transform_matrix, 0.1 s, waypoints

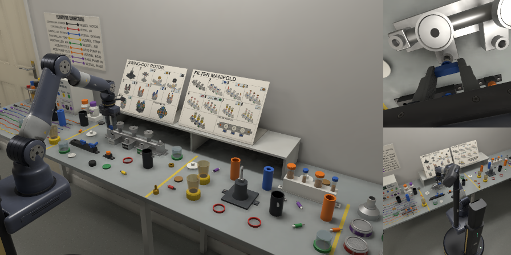R 566 57 105, 0 0 -100, 0 -100 0, 37. Base. Camera -536 -1184 853, 75 50 -43, 55 -84 -1
matrix: 1.000 0.001 -0.003 0.566 0.001 -1.000 0.001 0.057 -0.003 -0.001 -1.000 0.105; gripper: 0.037
base: 0.000 0.000 0.000

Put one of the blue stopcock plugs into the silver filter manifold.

matrix: 1.000 0.000 0.000 0.566 0.000 -1.000 -0.001 0.057 0.000 0.001 -1.000 0.095; gripper: 0.028
base: 0.000 0.000 0.002
